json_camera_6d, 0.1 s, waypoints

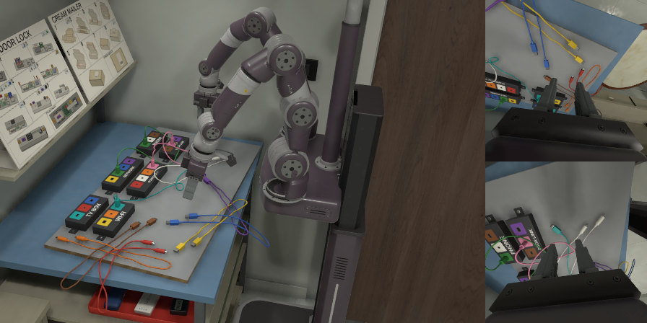R -140 -147 2042, -8 89 44, 95 20 -23, 36. L -154 85 1553, -30 81 51, -10 50 -86, 36. Base. Camera 1074, 6 -86 -51
{"right": {"position": [-0.140, -0.147, 2.042], "rotation": [0.298, -0.399, 0.867, 0.951, 0.204, -0.233], "gripper": 0.036}, "left": {"position": [-0.154, 0.085, 1.553], "rotation": [0.948, 0.309, 0.072, -0.098, 0.502, -0.859], "gripper": 0.036}, "base": [0.000, 0.000, 0.000]}

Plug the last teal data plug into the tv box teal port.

{"right": {"position": [-0.147, -0.144, 2.047], "rotation": [0.146, -0.443, 0.885, 0.986, 0.132, -0.097], "gripper": 0.036}, "left": {"position": [-0.153, 0.085, 1.553], "rotation": [0.948, 0.310, 0.073, -0.098, 0.501, -0.860], "gripper": 0.036}, "base": [0.000, 0.000, 0.000]}
